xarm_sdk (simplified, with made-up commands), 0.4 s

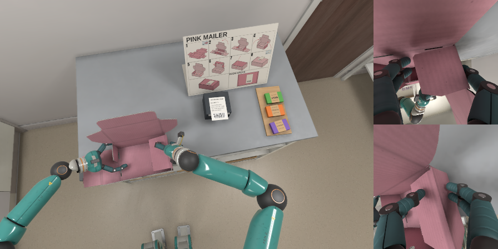R 558 -109 934, 49 34 -81, -21 -85 -48, 42, tips 0 -29 144, 12 28 145, -12 32 146. L 561 103 898, 22 -83 -52, 96 10 24, 94, tips 0 56 145, 12 -56 146, -12 -55 147. Base. Camera 341 -154 1852, 30 -7 -95, -18 -98 1
right.set_servo_cartesian([558.4, -109.0, 933.9, -149.1, -20.0, -25.7])
right.set_gripper_position(281)
right.move_thumb(0.0, -29.0, 143.6)
right.move_index(11.5, 27.6, 145.1)
right.move_middle(-11.5, 31.8, 146.1)
left.set_servo_cartesian([560.9, 102.7, 898.5, 154.9, 55.3, 75.1])
left.set_gripper_position(637)
left.move_thumb(0.0, 56.0, 145.2)
left.move_index(11.5, -55.6, 146.3)
left.move_middle(-11.5, -55.4, 146.9)
base.move(0.0, 0.0, 0.0)

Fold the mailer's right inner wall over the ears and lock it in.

right.set_servo_cartesian([567.3, -105.3, 926.4, -155.0, -30.7, -15.7])
right.set_gripper_position(247)
right.move_thumb(0.0, -25.8, 144.4)
right.move_index(11.5, 25.5, 145.3)
right.move_middle(-11.5, 27.9, 145.6)
left.set_servo_cartesian([557.5, 101.6, 883.6, 153.4, 54.0, 73.8])
left.set_gripper_position(648)
left.move_thumb(0.0, 54.4, 145.7)
left.move_index(11.5, -62.6, 147.3)
left.move_middle(-11.5, -55.8, 146.8)
base.move(-0.1, 0.0, 0.0)
